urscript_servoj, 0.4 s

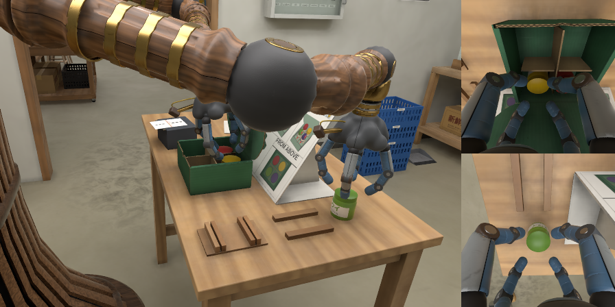R joints 42 77 -90 81 77 -87 -5, 781 -275 94, 0 1 -100, 72 70 1, 75, tips 0 -48 179, 47 0 178, 0 47 178, -47 0 179. L joints 23 85 -104 123 61 -85 58, 546 -30 112, 28 0 -96, -66 72 -19, 56, tips 0 38 179, 42 0 179, 1 -38 179, -38 0 178. Torso joints 333. Base. Camera 255 -880 505, 31 85 -42, 95 -32 4
servoj([0.7397, 1.3385, -1.5770, 1.4150, 1.3427, -1.5208, -0.0904]) # right
rq_move(157) # right
set_thumb([0.000, -0.048, 0.179]) # right
set_index([0.047, 0.000, 0.178]) # right
set_middle([0.000, 0.047, 0.178]) # right
set_ring([-0.047, 0.000, 0.179]) # right
servoj([0.3999, 1.4808, -1.8238, 2.1506, 1.0703, -1.4765, 1.0071]) # left
rq_move(181) # left
set_thumb([0.000, 0.038, 0.179]) # left
set_index([0.042, 0.000, 0.179]) # left
set_middle([0.001, -0.038, 0.179]) # left
set_ring([-0.038, 0.000, 0.178]) # left
set_torso([0.333])
set_base([0.000, 0.000, 0.0000])

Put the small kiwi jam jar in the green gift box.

servoj([0.7360, 1.3051, -1.5946, 1.3965, 1.3109, -1.4930, -0.0991]) # right
rq_move(172) # right
set_thumb([0.000, -0.042, 0.179]) # right
set_index([0.041, 0.000, 0.179]) # right
set_middle([0.000, 0.041, 0.179]) # right
set_ring([-0.042, 0.000, 0.179]) # right
servoj([0.5395, 1.5179, -1.8095, 2.3357, 1.0910, -1.5090, 1.0335]) # left
rq_move(158) # left
set_thumb([0.000, 0.047, 0.179]) # left
set_index([0.047, 0.000, 0.179]) # left
set_middle([0.000, -0.047, 0.179]) # left
set_ring([-0.046, 0.000, 0.179]) # left
set_torso([0.338])
set_base([0.000, 0.000, 0.0003])
